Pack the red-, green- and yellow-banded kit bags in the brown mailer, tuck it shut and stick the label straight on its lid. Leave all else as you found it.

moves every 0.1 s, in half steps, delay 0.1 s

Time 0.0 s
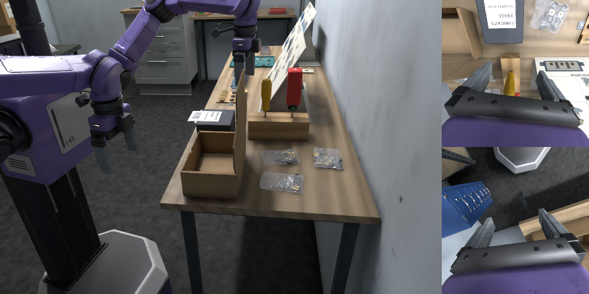C530 R434604419500600500535500594094e375536361 L515584499500600500535500594094e449533550

hold
R500496500 L500496500
R500488500e500488500 L500488500e500488500
R500474500e500474500 L500474500e500474500
R500460500e500458500 L500460500e500458500
R500448500e500450500 L500448500e500450500
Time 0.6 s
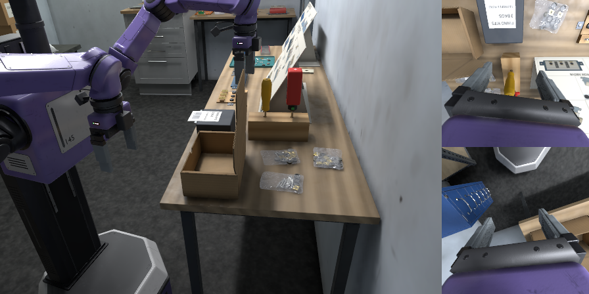C530 R435602419500600500535500594094e375534361 L516583499500600500535500594094e449532550

R500438500e496444503 L500438500e499444497
R500436500e496444503 L500436500e499444497
R500442500e497446501 L498440499e498446499
R498446499e500448500 L497446501e500448500
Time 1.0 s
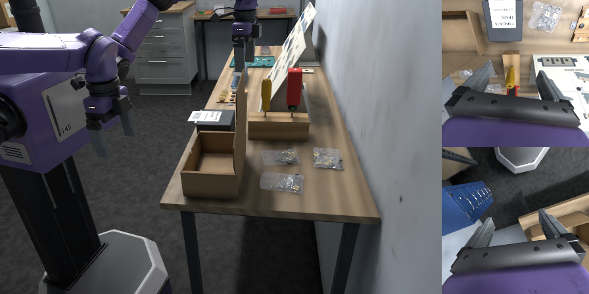C530 R435592419500600500535500594094e375525361 L516573499500600500535500594094e449522549

R500448500e500448500 L500448500e500448500
R500448500e500448500 L500448500e500448500
R500450500e500448500 L500450500e500448500
R500450500e500450500 L500450500e500448500
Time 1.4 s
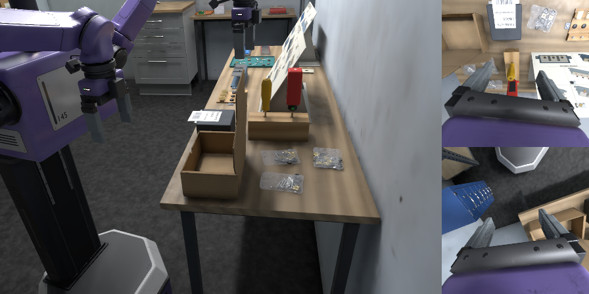C530 R435584419500600500535500594094e375516362 L515564499500600500535500594094e448513549

R498450499e500450500 L500450500e500450500
R500450500e500450500 L500450500e500450500
R500450500e500450500 L500450500e500450500
R499450502e500450500 L500450500e500450500
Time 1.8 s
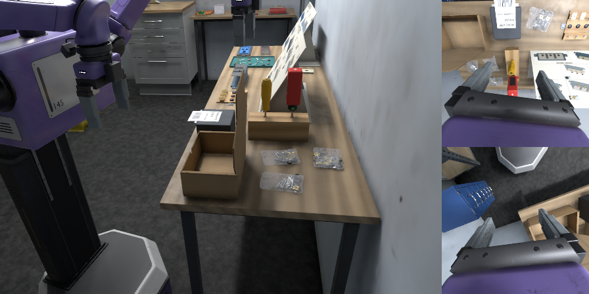C530 R434574419500600500535500594094e375507361 L515554499500600500535500594094e448504549

R499452502e500450500 L500450500e500450500
R500450500e500450500 L500450500e500450500
R500452500e501450498 L500452500e500450500
R500456500e504452497 L500458500e501452503
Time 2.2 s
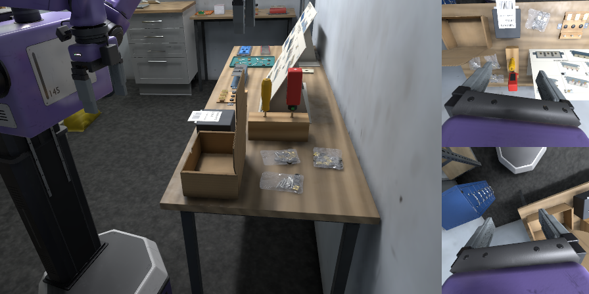C530 R434566419500600500535500594094e375498362 L516546499500600500535500594094e448496549

R500470500e505460496 L500470500e502458505
R500484500 L500484500
L500494500
R500498500
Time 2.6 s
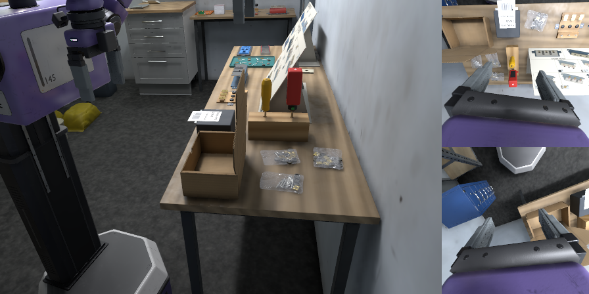C530 R434560419500600500535500594094e376491361 L515540499500600500535500594094e449488550

hold
hold
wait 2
B508500494
B523500484
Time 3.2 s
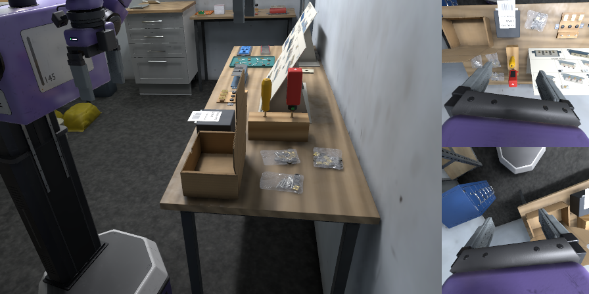C530 R434560419500600500535500594094e375491361 L516540499500600500535500594094e449488550

B540499472
R511504492 L512506491 B550498464
B552498462
L504502493 B547499468
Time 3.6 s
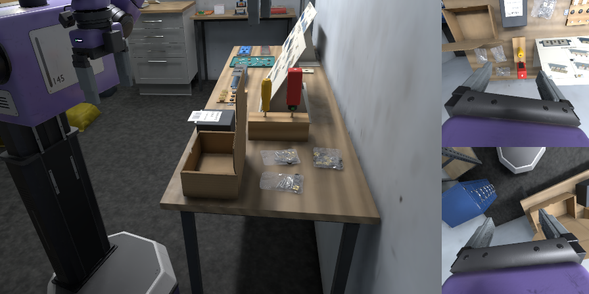C530 R442559410500600499541500591094e380491356 L529539484500600500541500591094e466488539

B534499477
B517500488
L490494510
hold
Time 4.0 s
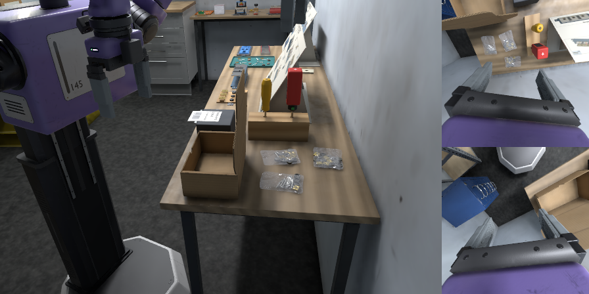C530 R452560398499600500548500588094e385491349 L544540465499600501548500588094e484488525

hold
hold
L505502496
hold
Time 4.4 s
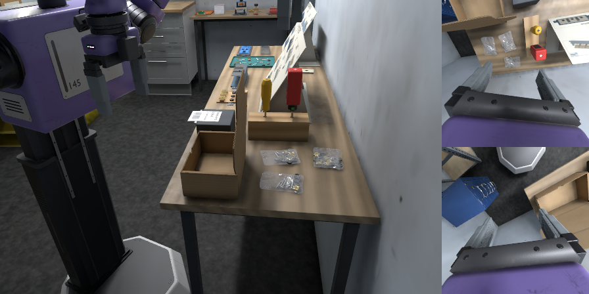C530 R451559399500600500547500588094e385491349 L542539467500600500548500588094e483488526

hold
hold
hold
hold
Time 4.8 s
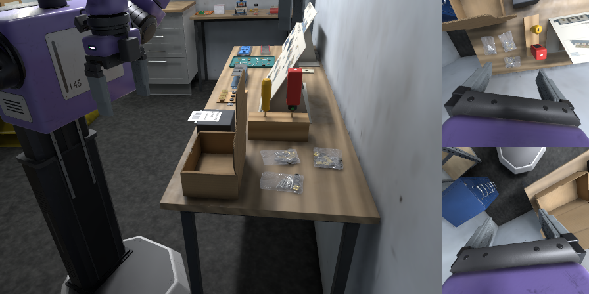C530 R451559399500600500547500588094e385491349 L542539467500600500548500588094e483488526

hold
R517520502528510495500 L498526495500530500500
R533540507554522488500 L495554493500558500500
R548556503573532483500 L493576487500580500500
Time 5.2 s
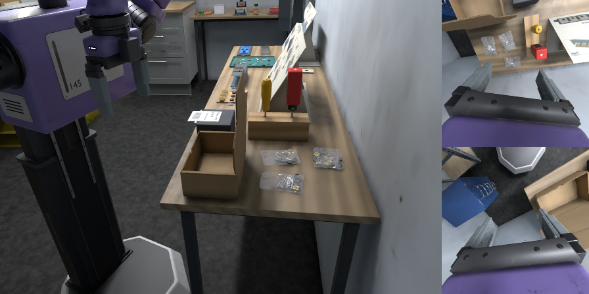C530 R452560399501600503548497588094e385492348 L543540467500600500551500586094e484489526

R555560500577536480500e461618426 L493580483500586500500e535548524
R557560497575540475500e453624436 L493580483500588500500e536550522
R557558495573542474500 L492580489500586500500e535552519
R558554493571546470500 L492580489500586500500e532550513
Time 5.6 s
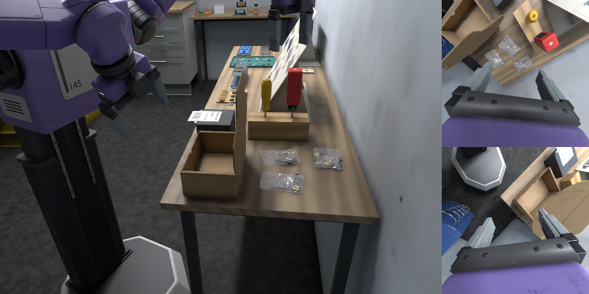C530 R461570399516588544561456566094e379511336 L542554464500600500586500551094e489496530

R560552487567550468500 L492580489500586500500
R559550480565554469500 L494580485500586500500
R556546473563558473500 L494578485500586500500
R551542464559562480500 L492580486498586499500
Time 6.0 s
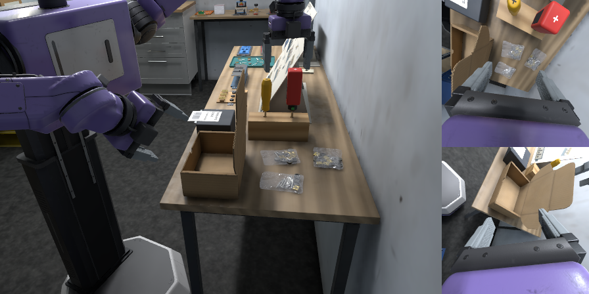C530 R470578399541564565564429529094e370529330 L540566462500600500600500508094e495505532

R546540457553568486500 L492580489498588499500e525552504
R539540446547574498500 L492580489500588500500e524554502
R530540441538578509500 L493578487500586500500
R518534437527574522500e487504502 L493574487500582500500
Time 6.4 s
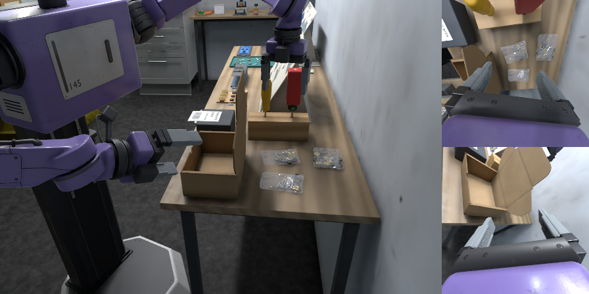C530 R479586391574532559555421473094e364542330 L539582460500600500587500451094e499513532

R510528439519568528500 L493570487498576499500
R500524436511566538500 L494570490500576500500e515544494
R492524434506568547500e522452498 L494574490500580500500
R484520430503568554500e529446497 L495578488500584500500
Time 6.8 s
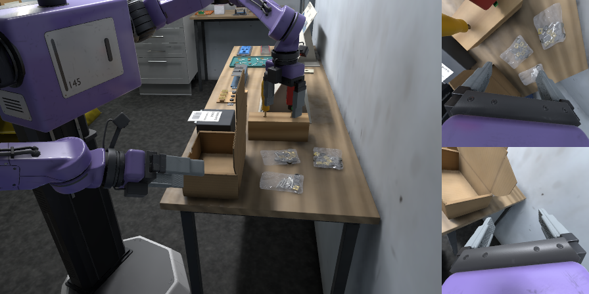C530 R482591380588538528547435441094e363541330 L538595457500600500555500416094e502520531

R477514426501568557500e539438499 L494578485498586499500
R470510425503566561500e543434501 L495564488498568499500
R465504426508564561500e549432506 L497536494500540500500
R460496428512562561500e545434509
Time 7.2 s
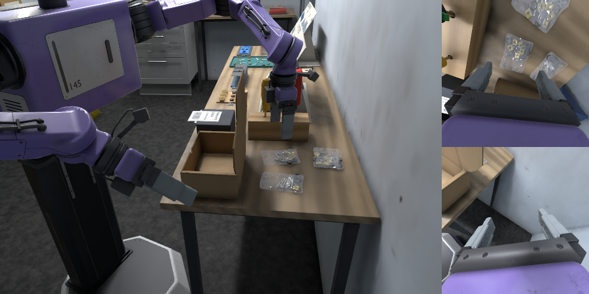C530 R479594369578562499540449424094e368531330 L537607456500600500513500401094e505529529

R456490430519560561500e539440512
R455484432528560558500e531458510
R455480437536560556500
R466480454532546542500 L500500500
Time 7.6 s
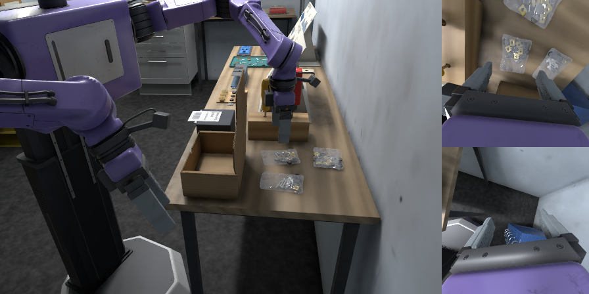C530 R471594355542589482521471407094e374522332 L537609455500600500502500400094e505530528

R482486474519526524500
R494494490507510508500
hold
hold
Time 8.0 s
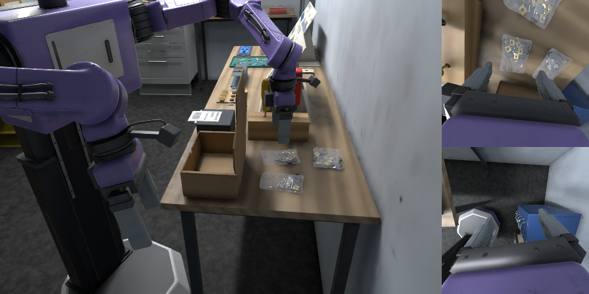C530 R466591349521597489505487401094e376519332 L537609455500600500502500400094e505530528

L500506500
R502500501 L502534501
L505568503
L507590504500502500500
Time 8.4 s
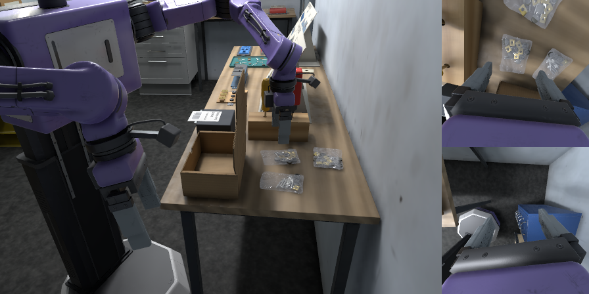C530 R466591349522597488504487401094e376519332 L537611455500600500502500400094e505530528

L505592503
L504578502
L502562501498500499500e504530489
L500536500e502522496
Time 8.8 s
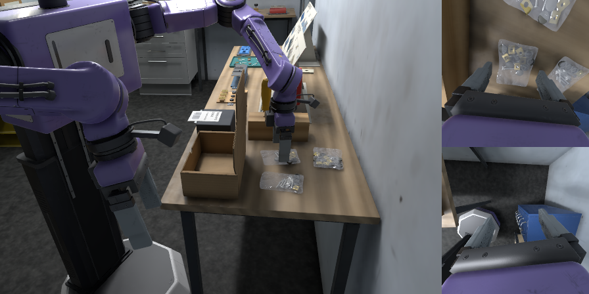C530 R467591349522597488504487401094e376519332 L538626456500600501501501400094e506536525

hold
L500502500
L499502502500500500493
L500500500
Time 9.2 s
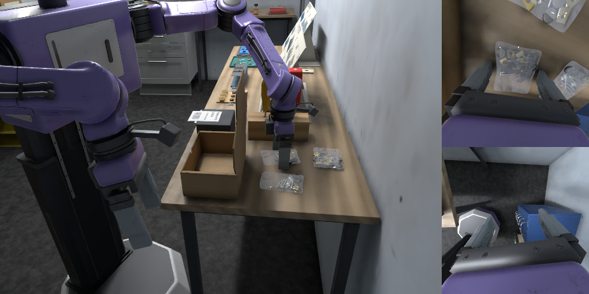C530 R467591349522597488504487401094e376519332 L538631456500600500501500400094e507539524

L500500500500500500493
hold
L500498500500500500493
hold
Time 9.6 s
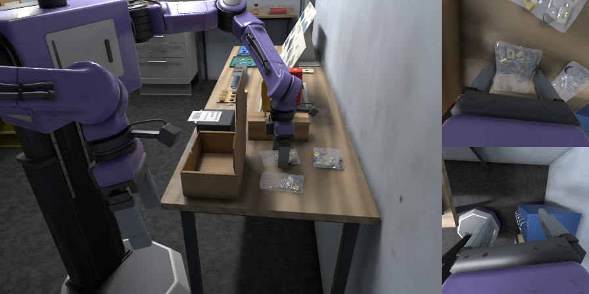C530 R467591349522597488504487401094e376519332 L538631456500600500501500400080e507539524

L500498500500500500493
L500500500
L500500500500500500493
hold
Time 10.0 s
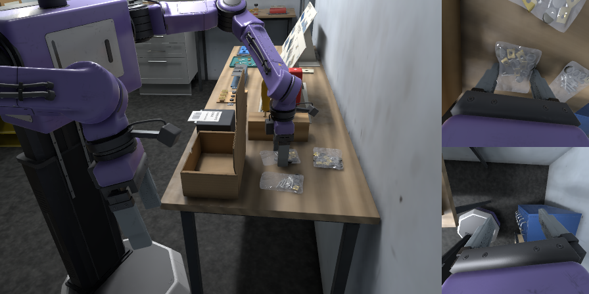C530 R467591349522597488504487401094e376519332 L538631456500600500501500400067e507539524

L500500500500500500493
hold
L500500500500500500493
hold
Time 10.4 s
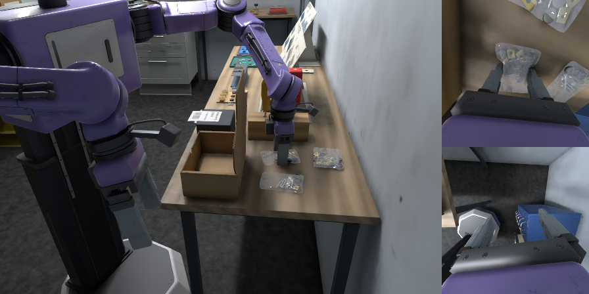C530 R467591349522597488504487401094e376519332 L538631456500600500501500400053e507539524

L500500500500500500493
hold
L500500500500500500493
hold
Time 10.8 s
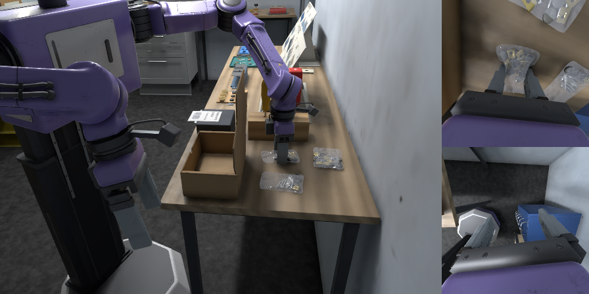C530 R467591349522597488504487401094e376519332 L538631456500600500501500400040e507539524

L499500502500500500493
hold
L500500500500500500493
hold
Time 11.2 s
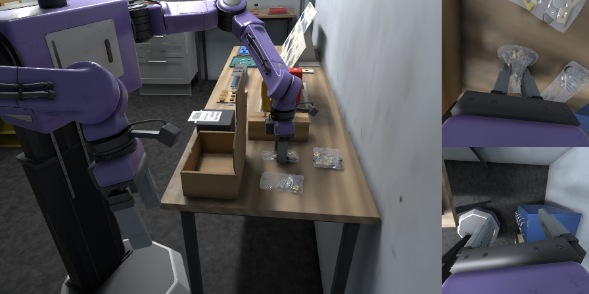C530 R467591349522597488504487401094e376519332 L538631456500600500501500400027e507539524

L500500500500500500493
hold
L499500502500500500495
L500500500
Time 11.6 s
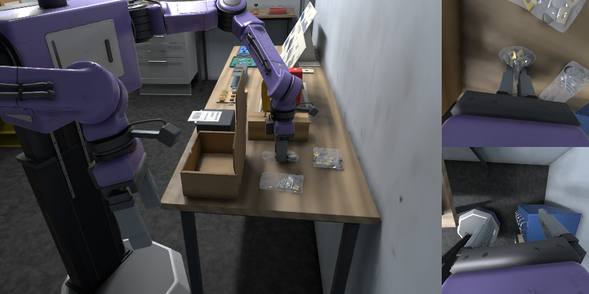C530 R467591349522597488504487401094e376519332 L538631456500600500501500400015e507539524

L500500500500500500497
hold
L500500500500500500497
hold
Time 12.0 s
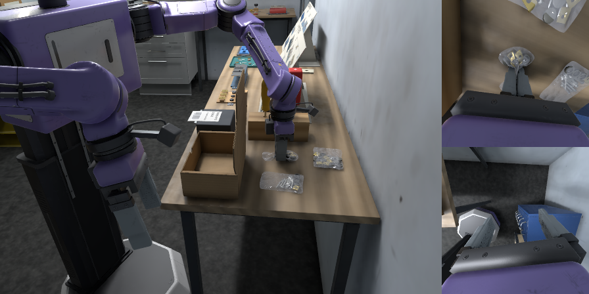C530 R467591349522597488504487401094e376519332 L538631456500600500501500400007e507539524

hold
hold
hold
L500464500500500500504
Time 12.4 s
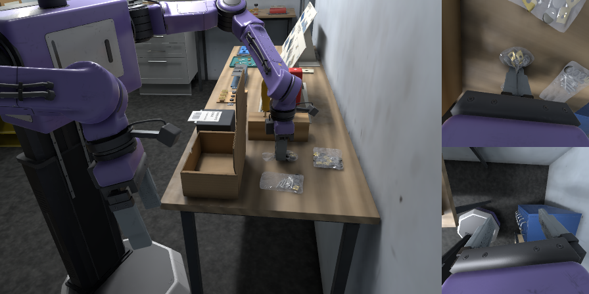C530 R467591349522597488504487401094e376519332 L538631456500600500501500400005e507539524

L504424502504498497500
L518380510509492491500e491440516
L528358520518484484500e490434510
L537344529525480479500
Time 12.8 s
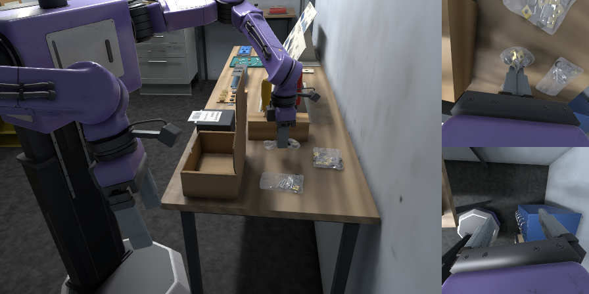C530 R467591349522597488504487401094e376519332 L539621456502600502503502400005e506533526

L536340533530476475500
L531340535533476473500
L523338537534474471500e475410479
L509336541535472469500e468410480
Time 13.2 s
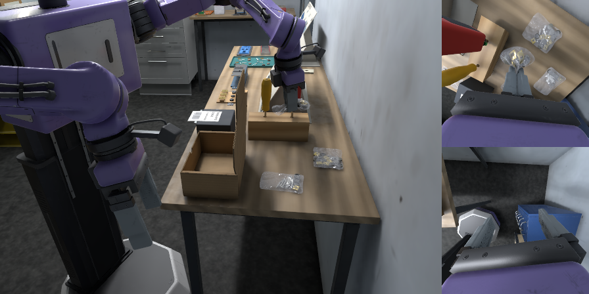C530 R467591349522597488504487401094e376519332 L546590462516597520519517403005e503519526

L494336545535472469500e459406480
L471344550536472467500e447398480
L445354552537472465500e434394483
L411382550534476466500
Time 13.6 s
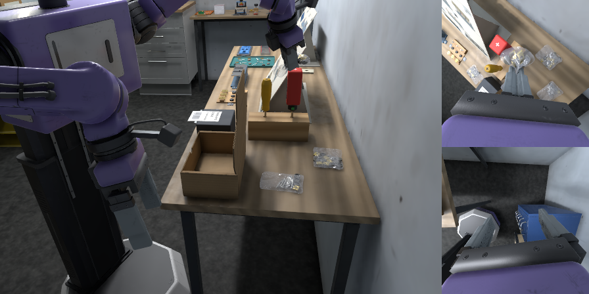C530 R467591349522597488504487401094e376519332 L544563470528586542539530413005e497504523

L385414544530482471500
L365460534522490480500
L356500522514496487500e431440497
L357538508506504494500e455464498
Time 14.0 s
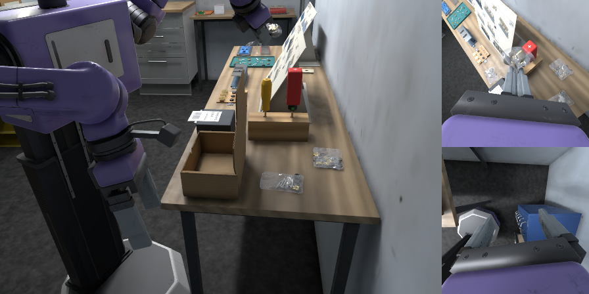C530 R467591349522597488504487401094e376519332 L524550477537573558552536422005e483487522

L365566497497512501500
L375588482492520507500
L386604470484526512500
L401620455479534518500e552538476
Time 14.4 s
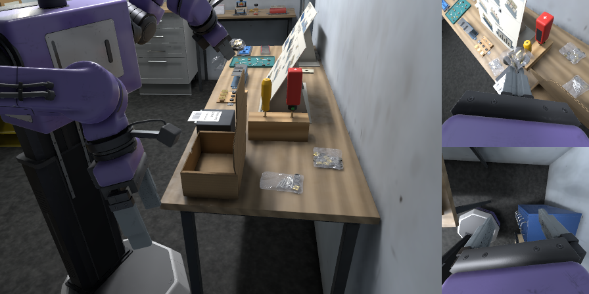C530 R467591349522597488504487401094e376519332 L501561476542573554546534418005e477482522

L418630442471540523500e574562477
L441638425464550528500e591590483
L465642410458556532500e598614496
L493638396454562534500e597642523
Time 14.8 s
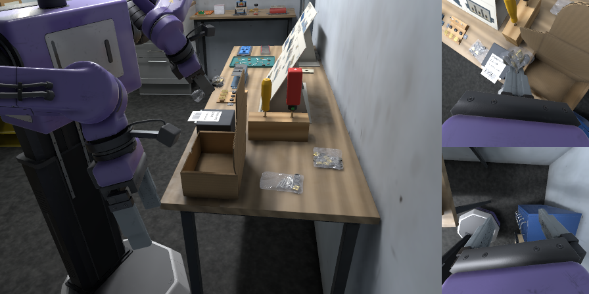C530 R467591349522597488504487401094e376519332 L489580467543583535524526407005e488491517

R500500500 L514624394454562534500
L519584424465546522500
L512542461
L502510488492508502500
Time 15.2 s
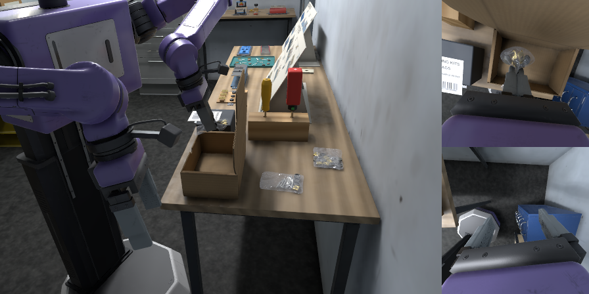C530 R467591349522597488504487401094e376519332 L490602450531595498486502401005e502513521

hold
hold
hold
hold
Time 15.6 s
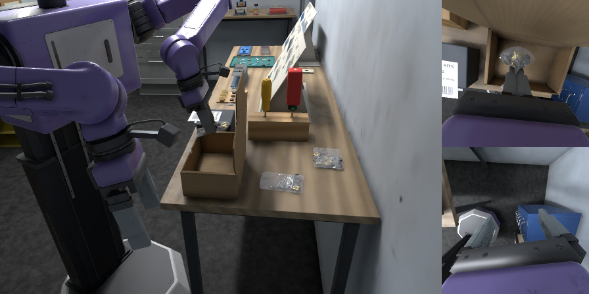C530 R466591349522597488504487401094e376519332 L490603449531595495484500401005e502515522

hold
hold
L504538497
L511576497e519546478
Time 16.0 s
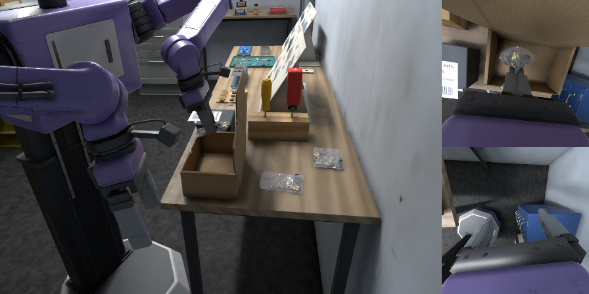C530 R467591349522597488504487401094e376519332 L490603449531595495484500401005e502515522

L514608499e523564469
L514608499e521568475
L512596500
L509578500498500499540
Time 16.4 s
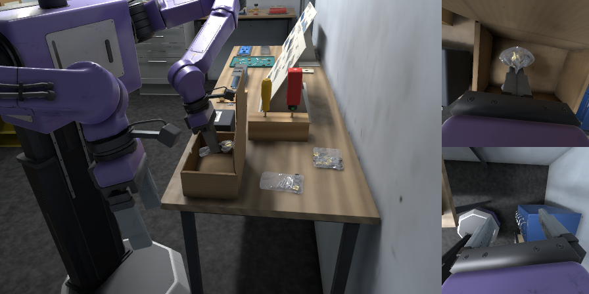C530 R467591349522597488504487401094e376519332 L492618449530595496484501401005e506524518

L505548498498500499540
L502524501500500500530
hold
hold
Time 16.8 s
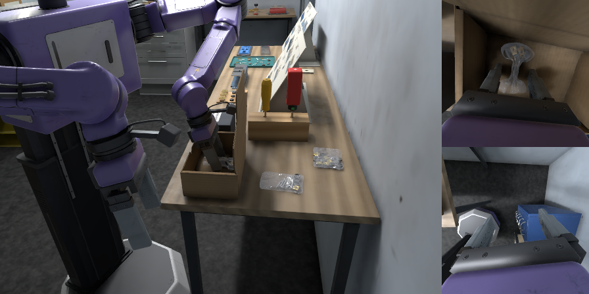C530 R467591349522597488504487401094e376520332 L493628449531595495484500401056e507530515

L500498500
hold
hold
hold
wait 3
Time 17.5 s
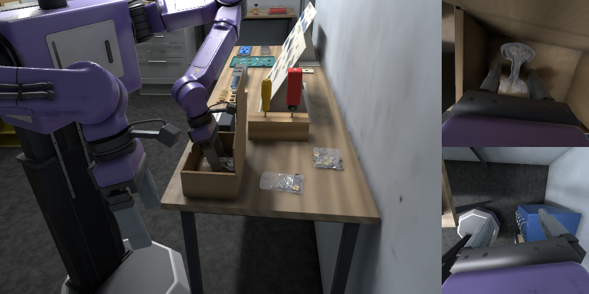C530 R467591349522597488504487401094e376520332 L493628449531595496484500401056e507530515

hold
hold
hold
hold
hold
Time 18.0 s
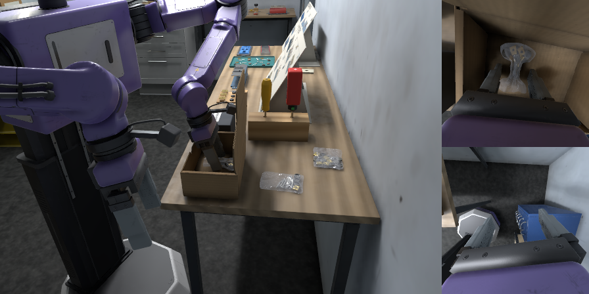C530 R467591349522597488504487401094e376520332 L493628449531595496484500401056e507530515

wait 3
L496458500
L488418500500500500538e489452524
L485382499498500499500e482432533
L482376499499500497500e478430529
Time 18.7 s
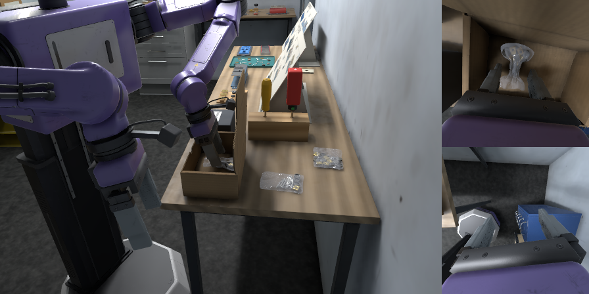C530 R467591349522597488504487401094e376520332 L493625449531595495484500401056e506526516

L482366490501498494500e473418512
L484358484504498489500e467410498
L488352475503496486500e459406491
L495350472503496486500e455410494
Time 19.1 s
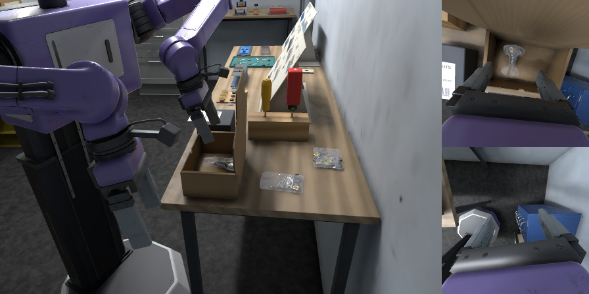C530 R467591349522597488504487401094e376519332 L490600447534594495485501401094e502513520

L506350469501494489500e453420499
L518350467500492491500e455432503
L533356464498490495500e461448504
L552366460495488497500e472464501
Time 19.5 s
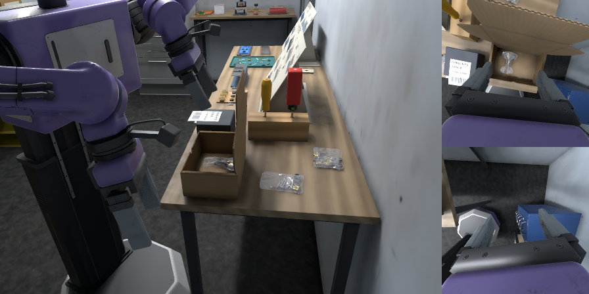C530 R467591349522597488504487401094e376519332 L490577443540591497487502401094e494499520

L572384455493486505500e488482498
L594408453491482513500e503500490
L612450456487478525500
L624496460485474533500
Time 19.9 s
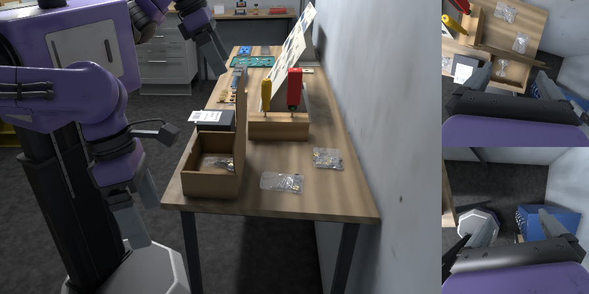C530 R466591349522597488504487401094e376519332 L499554436541591497494500400094e491494519

L623546467483472539500
L614582475486472542500
L595610484487472545500e550586475
L581626489488474543500
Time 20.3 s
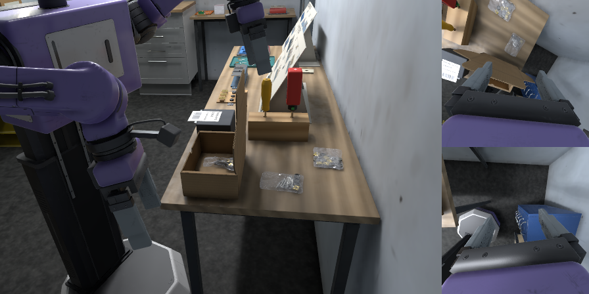C530 R467591349522597488504487401094e376519332 L521556428519598494513491401094e497503515

L565636494490476543500
L555642500491478541500
L543646501493480542500
L537650504494480540500e523600467
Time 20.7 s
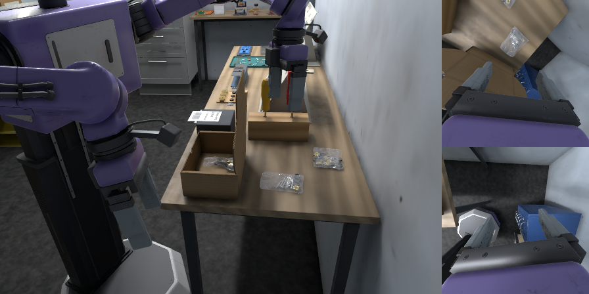C530 R467591349522597488504487401094e376519332 L534578427493599489530492405094e504517510

L529652505497482539500e516608458
L523644508498482538500
L512602507497488526500
L504554505
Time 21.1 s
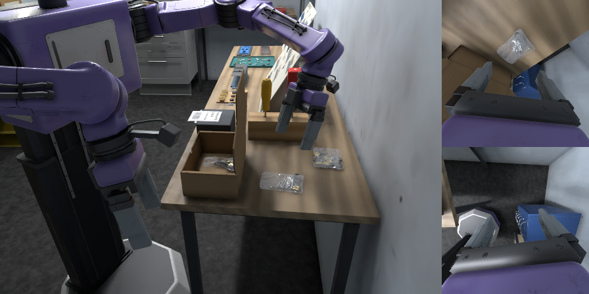C530 R467591349522597488504487401094e376519332 L540603428471594485541498409094e507535503

L500514500499498502500
hold
L500500500
L498506499
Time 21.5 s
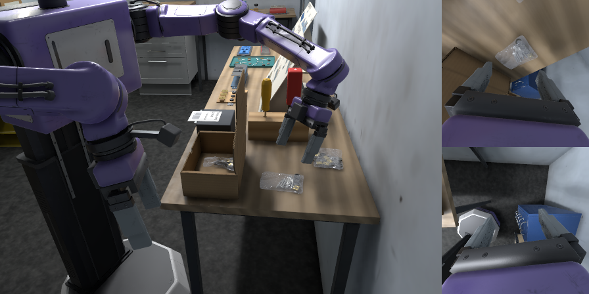C530 R467591349522597488504487401094e376519332 L541609428466593483544500410094e507540500

L487534495500502500500
L473564490
L464584487500504500500
L463586484
